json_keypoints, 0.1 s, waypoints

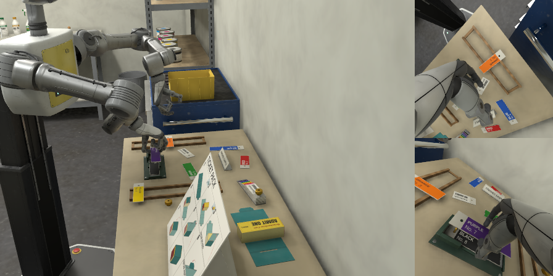R 431 114 67, 0 5 -100, 94 35 2, 19, tips 16 26 122, 18 75 124, 7 49 68, -12 47 61. L 471 328 190, 78 17 -61, 54 30 78, 28, tips 15 -20 122, 16 -81 124, 7 -47 80, -11 -43 71. Base. Camera 1030 -1451 856, -21 89 -40, 98 22 -2
{"right": {"points": [430.6, 108.2, 186.5, 412.8, 106.7, 66.2, 449.4, 120.6, 67.0], "thumb": [15.7, 26.3, 122.4], "index": [17.7, 74.6, 124.1], "middle": [7.2, 48.6, 68.0], "ring": [-11.6, 46.7, 60.5]}, "left": {"points": [377.7, 307.7, 263.0, 484.1, 335.4, 209.3, 458.0, 321.1, 171.6], "thumb": [14.6, -19.7, 122.4], "index": [16.4, -81.1, 123.8], "middle": [6.7, -46.9, 80.1], "ring": [-10.7, -43.0, 70.9]}, "base": [0.0, 0.0, 0.000]}

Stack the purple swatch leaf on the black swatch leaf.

{"right": {"points": [423.5, 105.6, 175.7, 412.9, 105.7, 55.6, 435.8, 114.2, 56.1], "thumb": [16.7, 36.8, 119.5], "index": [19.4, 63.2, 120.2], "middle": [7.2, 48.6, 67.9]}, "left": {"points": [377.9, 307.6, 263.3, 484.2, 335.2, 209.2, 458.0, 320.8, 171.7], "thumb": [14.4, -19.7, 122.5], "index": [16.3, -81.1, 123.8], "middle": [6.7, -46.9, 80.2], "ring": [-10.7, -43.7, 70.4]}, "base": [-0.1, 0.7, 0.000]}
